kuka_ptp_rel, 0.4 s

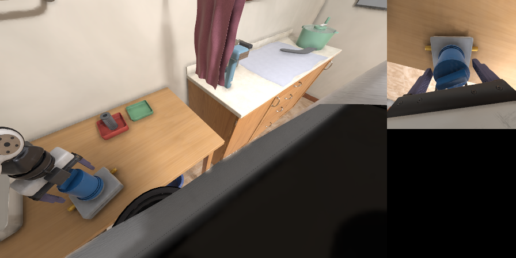R joints -102 97 76 129 75 96 116, 530 215 138, 0 0 -100, 59 -81 0, 96. Torso joints 617. Base. Camera 234 -39 562, 53 -32 -79, -52 -85 0

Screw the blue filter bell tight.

PTP_REL {A1 0.09, A2 0.64, A3 -1.32, A4 -0.51, A5 -1.28, A6 0.71, A7 0.41}
GRIP(101.4)
